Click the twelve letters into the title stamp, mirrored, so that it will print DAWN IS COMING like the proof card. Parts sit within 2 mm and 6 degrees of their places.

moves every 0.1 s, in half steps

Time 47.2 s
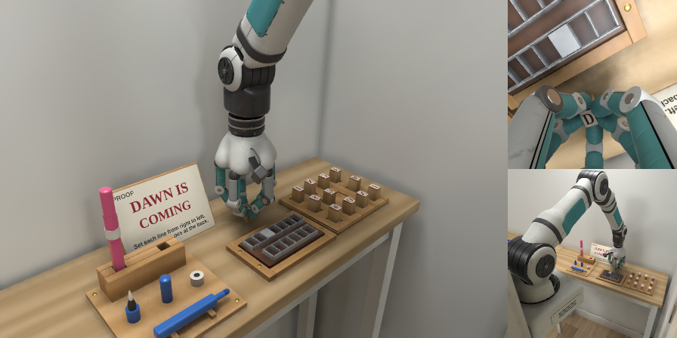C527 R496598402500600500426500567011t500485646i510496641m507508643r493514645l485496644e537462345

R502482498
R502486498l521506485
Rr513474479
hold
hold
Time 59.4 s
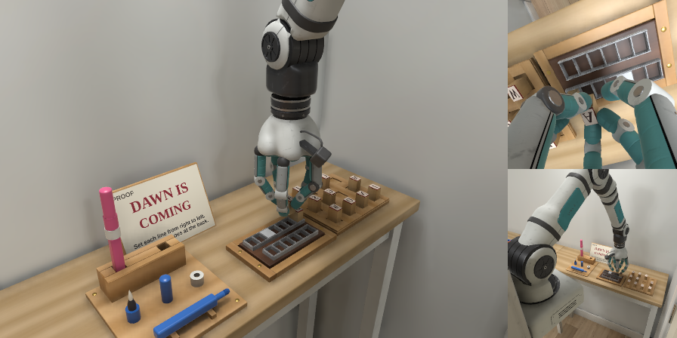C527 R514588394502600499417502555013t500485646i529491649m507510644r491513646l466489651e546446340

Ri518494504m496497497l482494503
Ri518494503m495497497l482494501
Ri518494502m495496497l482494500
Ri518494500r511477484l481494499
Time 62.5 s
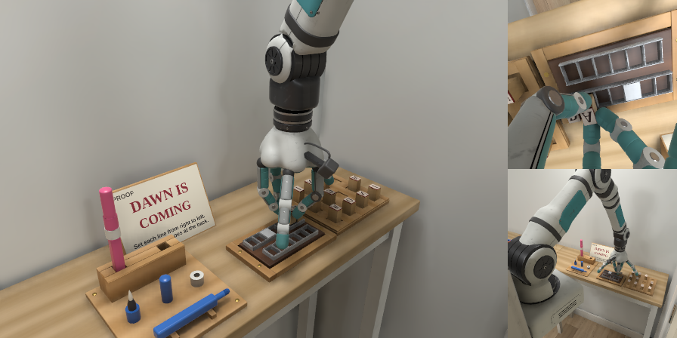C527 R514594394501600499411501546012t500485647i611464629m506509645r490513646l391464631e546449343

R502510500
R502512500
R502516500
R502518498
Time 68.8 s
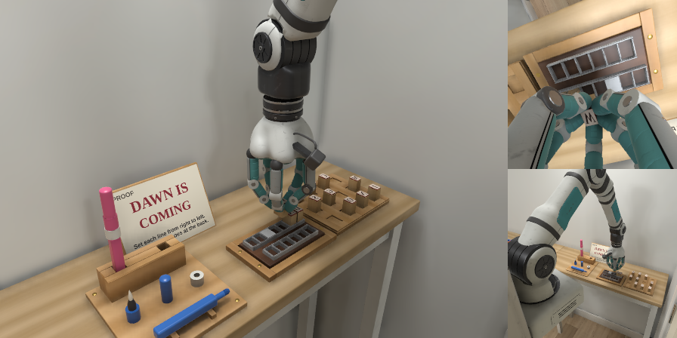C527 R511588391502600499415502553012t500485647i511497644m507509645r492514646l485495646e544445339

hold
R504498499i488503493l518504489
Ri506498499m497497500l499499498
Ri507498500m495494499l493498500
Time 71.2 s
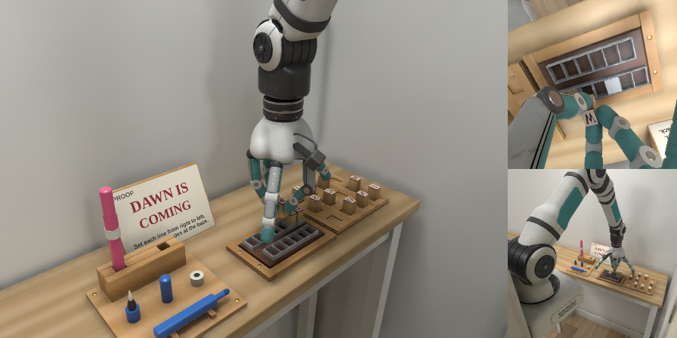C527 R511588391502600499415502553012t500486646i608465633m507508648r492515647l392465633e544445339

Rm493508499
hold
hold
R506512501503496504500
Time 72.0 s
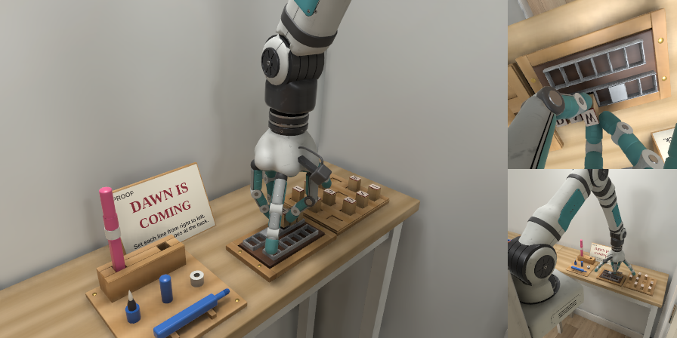C527 R512594392499600501414499550016t500486646i610464630m505517649r492515647l390464631e545448341

R502510500
R502510500
R502512500
R502516500
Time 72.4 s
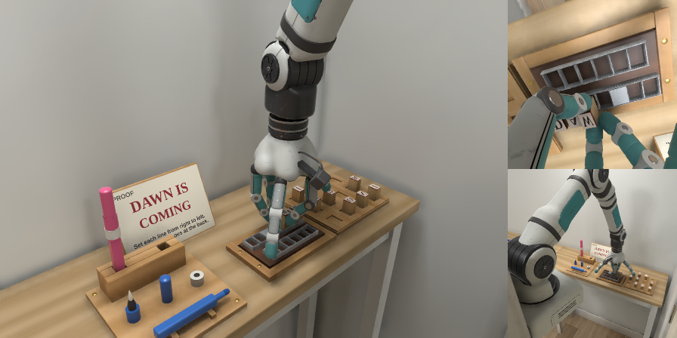C527 R512596392499600501414498550016t500486646i610464630m505517649r492515647l390464631e544449341

R502518500
hold
hold
R504502497
R504496497
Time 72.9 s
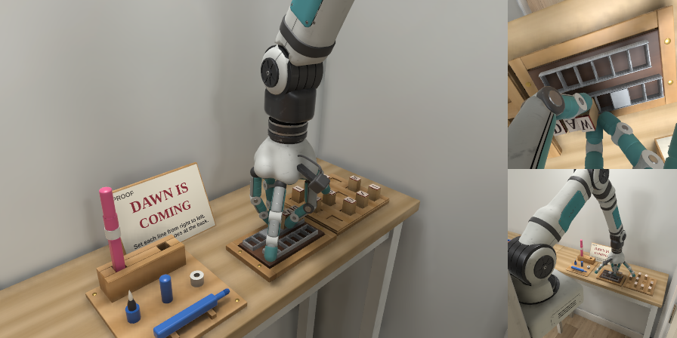C527 R511596392499600501414498550016t500486646i610464630m504517649r492515647l390464631e544450342

hold
hold
hold
hold
R502490498
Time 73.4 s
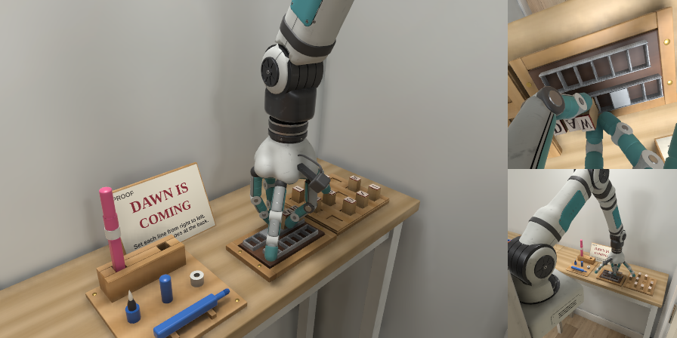C527 R512596392499600501414499550016t500486646i610464630m504517649r492515647l390464631e544450342

R500482500
R493472505504500497500
R481470511507500495500
R458480518509500493500
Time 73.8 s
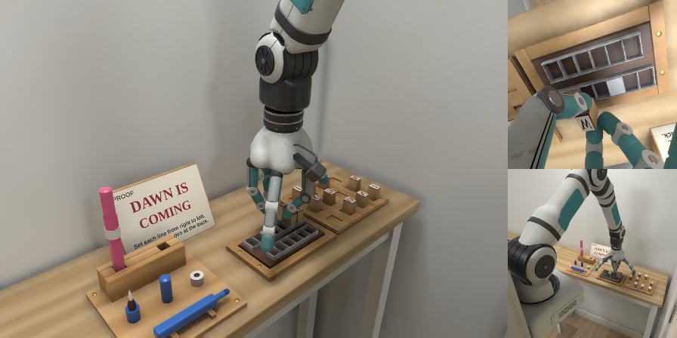C527 R509591393501600503414499550016t500486646i610464630m504517649r492515647l390464631e543447339

R443492526509502493500
R443504528509502493500
R455510523509502493500
R473516512507502495500
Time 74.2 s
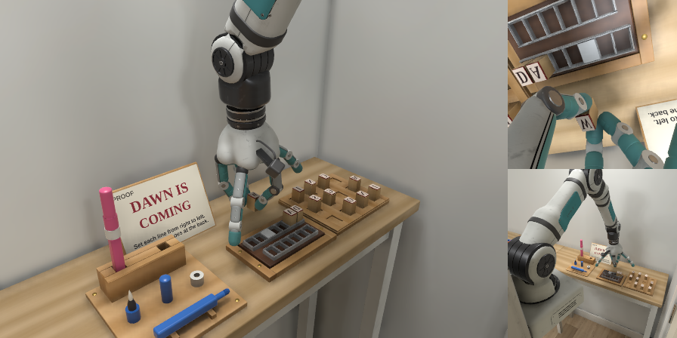C527 R498592399507599510414501551016t500486646i610464630m504517649r492515647l390464631e536454339

R489516506506502497500
R498510502
hold
hold
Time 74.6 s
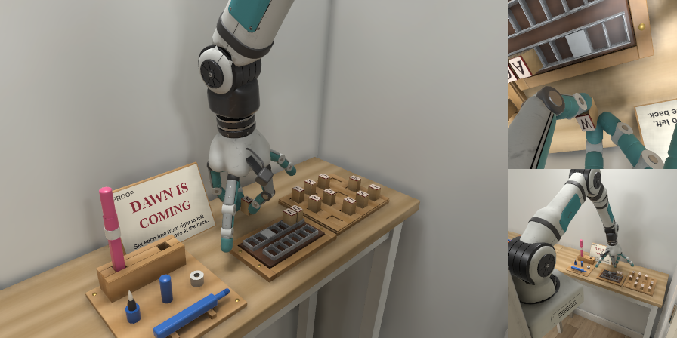C527 R496595400509599512415501552016t500486646i610464630m504517649r492515647l390464631e534456339

hold
R502514500
R502528500500502500500
R502528500
R502518498
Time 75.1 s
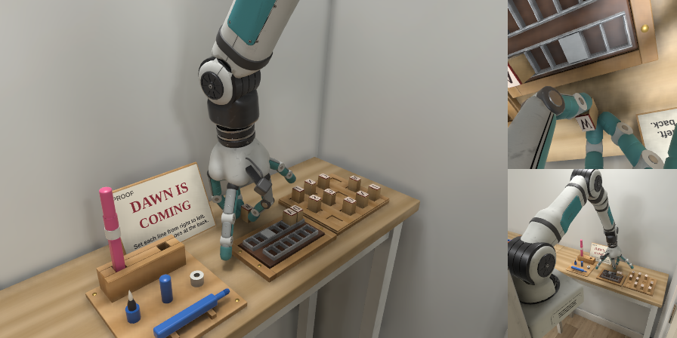C527 R496599400509599512415501553016t500486646i610464630m504517649r492515647l390464631e533460341

R504510497
R504504499
R502500500
R502500500
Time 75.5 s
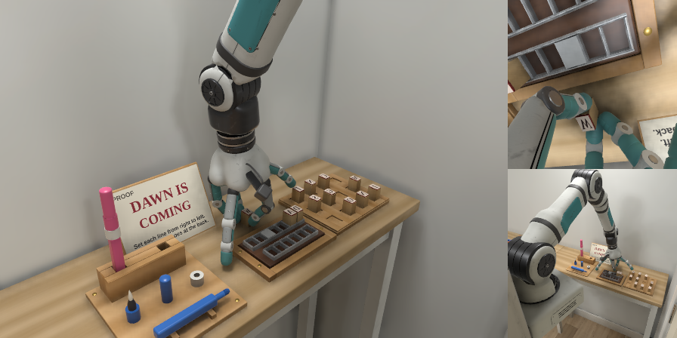C527 R496601400509599512415501553016t500486646i610464630m504517649r492515647l390464631e533461341

hold
hold
Rt500499498m510503500r500498497
Rt500490498r495506500
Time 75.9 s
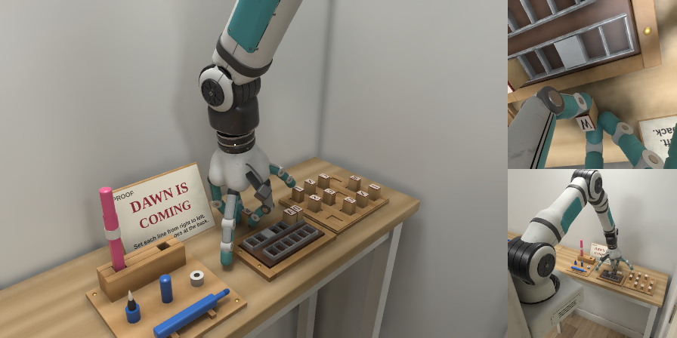C527 R496601400509599512415501553018t500485646i610464630m506517649r492515646l390464631e532461341

Rt500489498m509503500
Rt500489497m506504499r495507499
Rt500494501m502503498r496505500
Rt500499503m501501498r497502501
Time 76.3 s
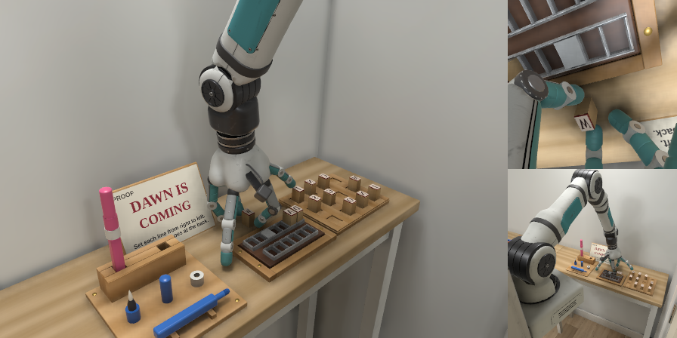C527 R496601400509599512415501553037t500472643i610464630m515521647r487522645l390464631e533461341

hold
Rt500503504r499499501
hold
hold
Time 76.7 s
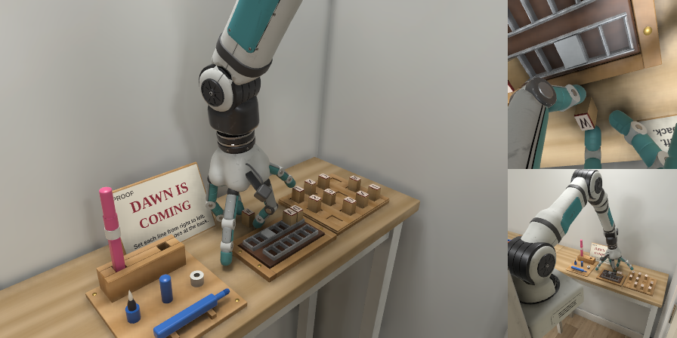C527 R496601400509599512415501553035t500476648i610464630m515521646r485522647l390464631e532461341

Rt500499501
Rt500496499
R502496498t500497499i478507515l522507515
R504488497t500497499i470510517l530510516
R504478499i470510513l530510513
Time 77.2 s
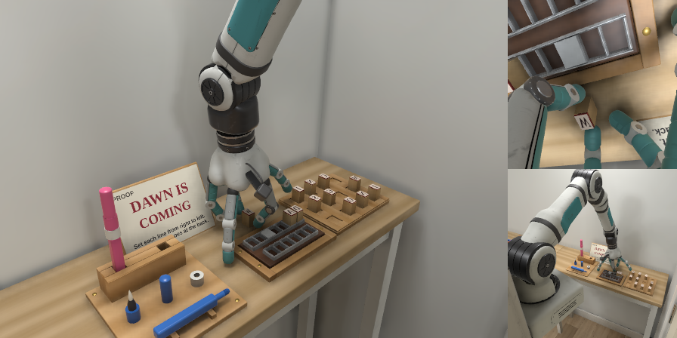C527 R496600399509599512415501553036t500474647i594469641m516521646r485522647l406470642e533460341

R502468500i479507505l520506505
R502460500498500500500i496500502l513504501
R504458499l511504500
R504464499498500502500l511504500
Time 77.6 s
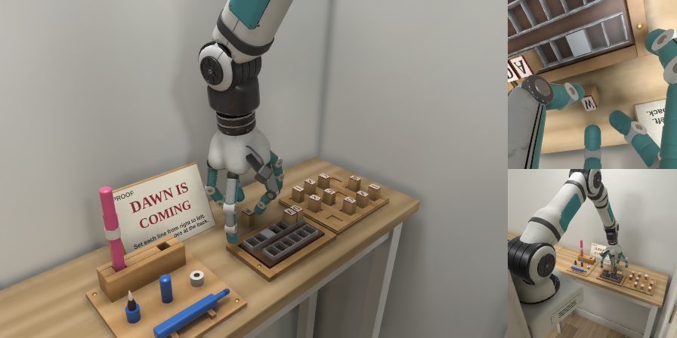C527 R496593399509599511415501553037t500473647i582473646m516521646r485522647l429477646e535455339

R504478499496498503500l511503500
R504492499494498503500l511503501
R504498499496498503500l511503500
R504500497496498503500l511504500
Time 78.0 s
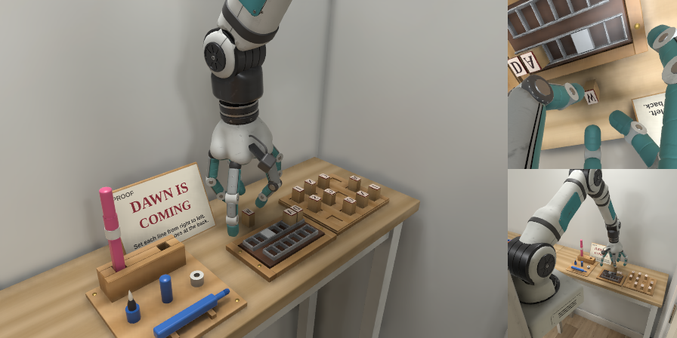C527 R496590399507599508415501552037t500473647i583473646m516521646r485522647l442481647e536454339

R504500497497498505500l511504500
R506500497497498505500l511504500
R506500497496498503500l511504500
R506502497496498503500l511504500
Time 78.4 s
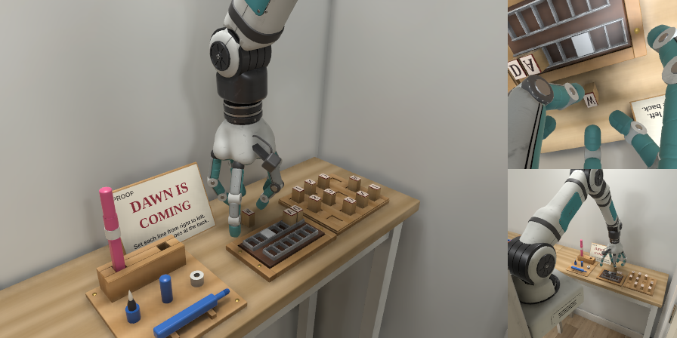C527 R497591399504600506414501550037t500473647i583473646m516521646r485522647l455486647e537454340

R506504499496498503500l511503500
R506504499496498503500l511503500
R504504499497498505500l511503500
R504506497495498505500t500503499i495502502m498497499r502496499l503501499
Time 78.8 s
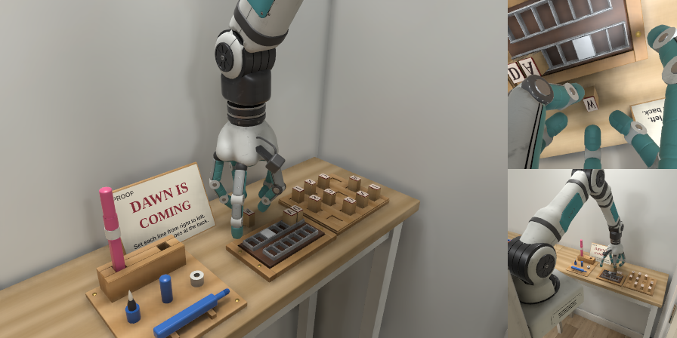C527 R497592399502600503413500549037t500473647i583473646m516521646r485522647l468490647e538454341

R506508497t500513494i478508505m489486492r510485491l514505493
R506508497496498503500t500499500i497501500m500501500r499501500l502501500
R504504497t500496502i500500498r497505502l501500502
Rt500493503i502499497l499499503
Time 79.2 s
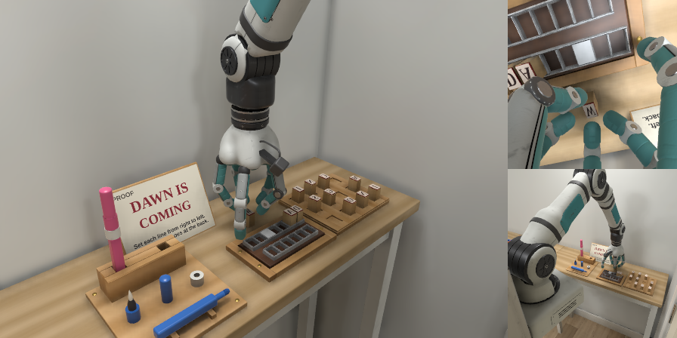C527 R498594398500600500412500548029t500476646i575476648m513518645r487518645l474492646e538456342

R502498500i495502499l501500501
Ri492503499m501501501
Ri490503500
Ri490503500
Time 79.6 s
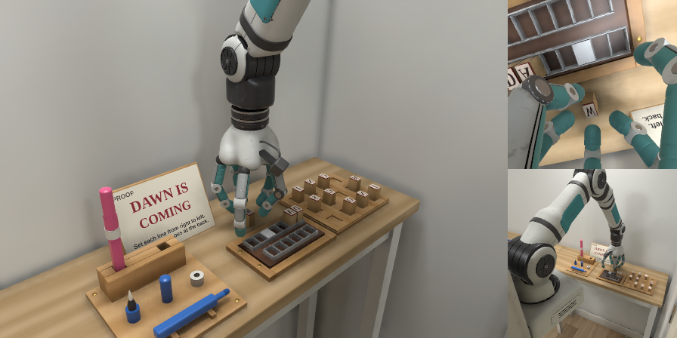C527 R498594398500600500412500548036t500474647i567478647m515521647r485521647l475491647e538456342

Ri489503500
Ri489504500
Ri489504500
Ri489504500
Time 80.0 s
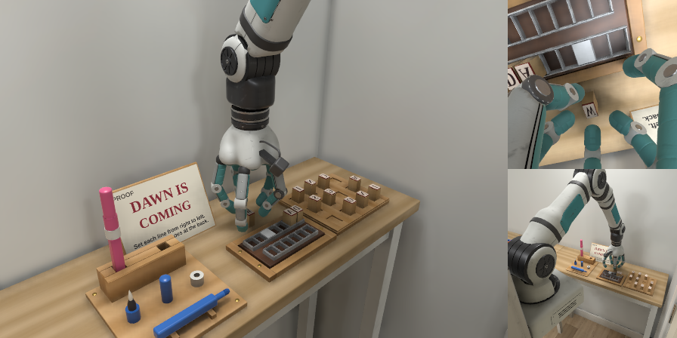C527 R498594398500600500412500548036t500474647i554483647m515521647r485521647l475491647e538456342

Ri489503500
Ri489503500
Ri489503500
R500500502t500503500i489504500m499498500r501498500l503501500
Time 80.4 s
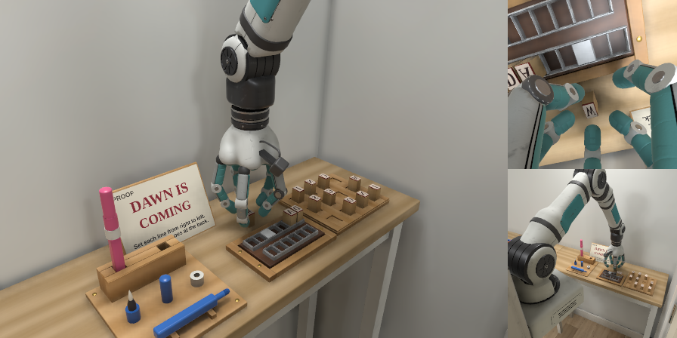C527 R498594398500600500412500548036t500474647i541486647m515521647r485521647l475491647e538456342

R497506505t500506500i489504500m497495500r503495500l506502500
R495514507t500509500i489504500m495493500r505493500l509503500
R497522505t500510500i489504500m494491500r506491500l510504500
R500522502t500506500i488504500m496495500r503496500l505502500
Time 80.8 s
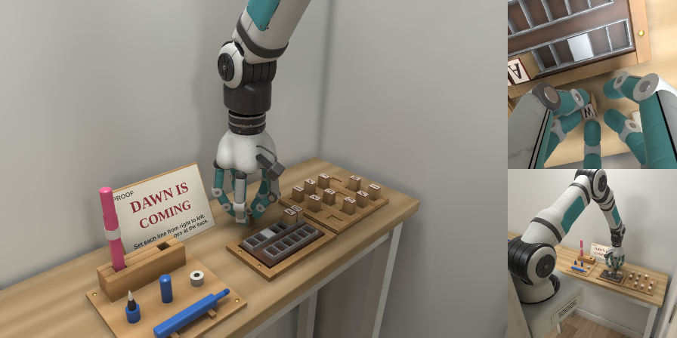C527 R496597400500600500412500548020t500483647i528491647m511515647r489515647l482494647e537459344

R502512500t500505500i488504500m496495500r503495500l505502500
Rt500501499i488504499r500499499l500500499
Rt500510495i489503494m493490493r508488492l512504493
Rt500519488i480506485m485481483r516477481l524508483
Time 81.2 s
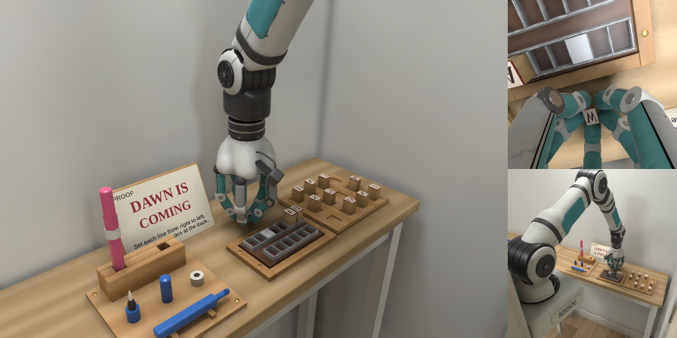C527 R496599400500600500412500548015t500484647i515495646m508510647r490514647l486495646e537460344

R502496500t500522486i480506484m484479480r518475479l527509481
R502492500t500520487i485504489m485483484r516477482l524508483
R502482498t500516491i491502494m487487489r512480486l520506487
R504470497t500514492i493501495m488489490r510481488l518505489
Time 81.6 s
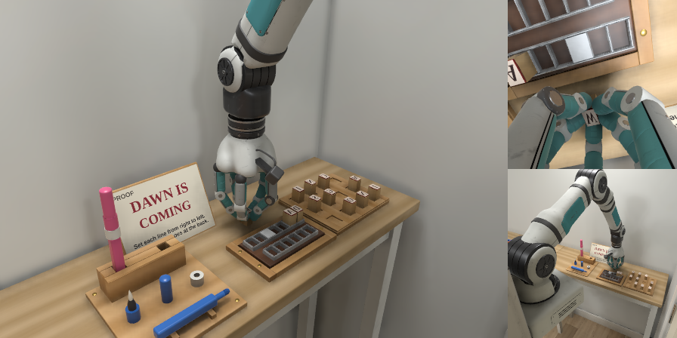C527 R496598400500600500412500548012t500485647i513496643m508508645r492514646l487496646e537459343

R504456499t500515492
R510448497t500515491m487489490
R532454481500502500500
R552468470500504500500i493501496m487490490
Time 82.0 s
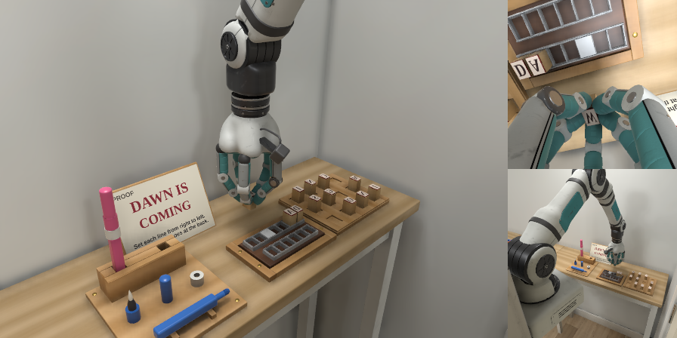C527 R499588398500600501413500549013t500485647i513496643m508509646r492514647l487496646e540451340

R560484467498504498500
R552498470498504498500r510480486l518506488
R537508478t500516490m486489489
R522510487500502500500
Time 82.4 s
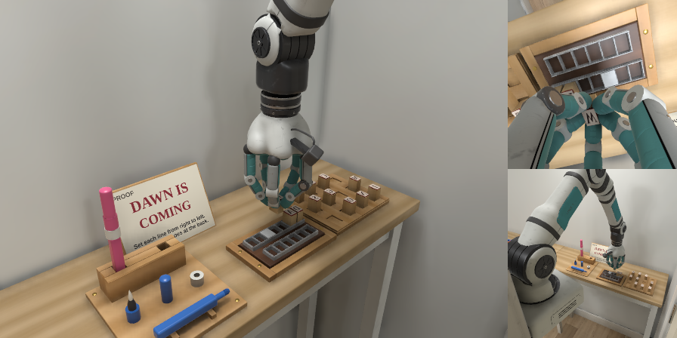C527 R510587392500600500414500551013t500485647i513496643m508509645r491514647l487496646e545445338

R511506492t500517490r511479486l519506487
Ri492501496m485489488r511479485l520506487
Rr511478485
hold
Ri507498500m495497500l495498499
